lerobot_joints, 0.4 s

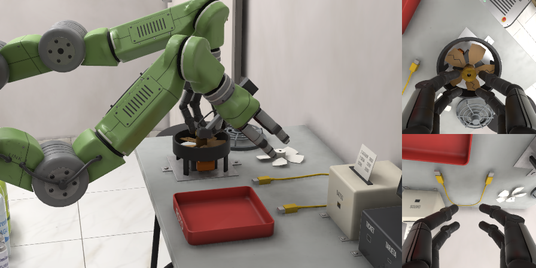R joints -4 14 33 88 36 -110 -55, 685 -151 121, 69 6 -73, -8 100 0, 36, tips 18 -26 147, 18 26 146, -18 26 146, -18 -26 147. L joints -17 30 63 16 126 140 88, 610 39 87, 0 0 -100, -58 81 0, 32, tips 18 24 147, 18 -24 146, -18 -21 146, -18 21 146. Torso joints 647. Base. Camera 211 -1291 609, 26 90 -36, 96 -28 0
{"right_j1.pos": -4.3, "right_j2.pos": 13.8, "right_j3.pos": 32.6, "right_j4.pos": 87.6, "right_j5.pos": 35.9, "right_j6.pos": -110.0, "right_j7.pos": -54.7, "right_grip.pos": 29, "right_thumb_x.pos": 18.4, "right_thumb_y.pos": -26.1, "right_thumb_z.pos": 146.6, "right_index_x.pos": 18.4, "right_index_y.pos": 26.2, "right_index_z.pos": 146.2, "right_middle_x.pos": -18.4, "right_middle_y.pos": 26.3, "right_middle_z.pos": 146.5, "right_ring_x.pos": -18.4, "right_ring_y.pos": -26.2, "right_ring_z.pos": 146.7, "left_j1.pos": -16.6, "left_j2.pos": 30.1, "left_j3.pos": 63.3, "left_j4.pos": 15.8, "left_j5.pos": 126.0, "left_j6.pos": 140.4, "left_j7.pos": 87.9, "left_grip.pos": 25, "left_thumb_x.pos": 18.3, "left_thumb_y.pos": 24.0, "left_thumb_z.pos": 146.7, "left_index_x.pos": 18.4, "left_index_y.pos": -23.9, "left_index_z.pos": 146.4, "left_middle_x.pos": -18.4, "left_middle_y.pos": -20.7, "left_middle_z.pos": 145.9, "left_ring_x.pos": -18.4, "left_ring_y.pos": 20.7, "left_ring_z.pos": 145.8, "t1.pos": 646.7, "forward.pos": 0.0, "left.pos": 0.0, "turn_left.pos": 0.0}

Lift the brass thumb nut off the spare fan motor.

{"right_j1.pos": -4.3, "right_j2.pos": 13.8, "right_j3.pos": 32.8, "right_j4.pos": 87.6, "right_j5.pos": 36.0, "right_j6.pos": -110.3, "right_j7.pos": -54.5, "right_grip.pos": 29, "right_thumb_x.pos": 18.4, "right_thumb_y.pos": -26.0, "right_thumb_z.pos": 146.6, "right_index_x.pos": 18.4, "right_index_y.pos": 26.9, "right_index_z.pos": 147.0, "right_middle_x.pos": -18.4, "right_middle_y.pos": 26.6, "right_middle_z.pos": 146.5, "right_ring_x.pos": -18.4, "right_ring_y.pos": -26.3, "right_ring_z.pos": 146.6, "left_j1.pos": -18.1, "left_j2.pos": 33.2, "left_j3.pos": 61.6, "left_j4.pos": 13.2, "left_j5.pos": 127.2, "left_j6.pos": 138.5, "left_j7.pos": 36.6, "left_grip.pos": 25, "left_thumb_x.pos": 18.3, "left_thumb_y.pos": 23.3, "left_thumb_z.pos": 146.8, "left_index_x.pos": 18.4, "left_index_y.pos": -24.6, "left_index_z.pos": 146.1, "left_middle_x.pos": -18.4, "left_middle_y.pos": -23.8, "left_middle_z.pos": 146.3, "left_ring_x.pos": -18.4, "left_ring_y.pos": 22.8, "left_ring_z.pos": 146.5, "t1.pos": 645.5, "forward.pos": -0.1, "left.pos": 0.0, "turn_left.pos": 0.0}
